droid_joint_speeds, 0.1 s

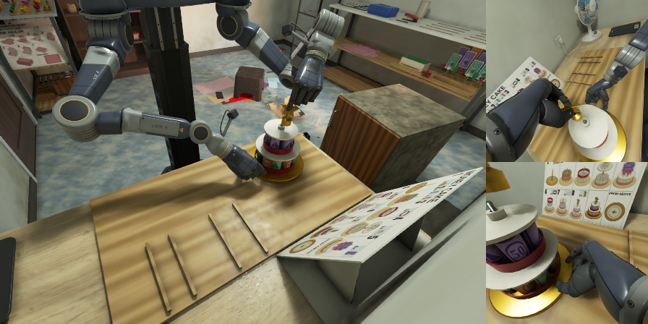R joints 29 65 -105 89 35 -28 91, 498 79 44, -11 63 -77, 99 17 0, 28, tips 15 17 125, 15 76 126, 7 44 74, -10 40 66, -22 39 59. L joints 42 61 -39 94 76 -97 -7, 500 171 257, -8 -22 -97, -72 69 -9, 0, tips 16 -40 123, 18 -54 124, 7 -45 63, -10 -43 56, -22 -42 51. Torso joints 522. Base. Camera 946 -282 607, -60 40 -69, 52 85 5

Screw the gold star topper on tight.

[0.00, 0.00, 0.00, 0.00, 0.00, 0.00, 0.00, 0.71, 0.000, 0.000, 0.000, 0.000, 0.000, 0.000, 0.000, 0.000, 0.000, 0.000, 0.000, 0.000, 0.000, 0.000, 0.000, 0.03, -0.03, 0.00, 0.08, 0.01, -0.03, 0.04, 1.00, 0.000, 0.000, 0.000, 0.000, 0.000, 0.000, 0.000, 0.000, 0.000, 0.000, 0.000, 0.000, 0.000, 0.000, 0.000, 0.000, 0.000, 0.000, 0.00]
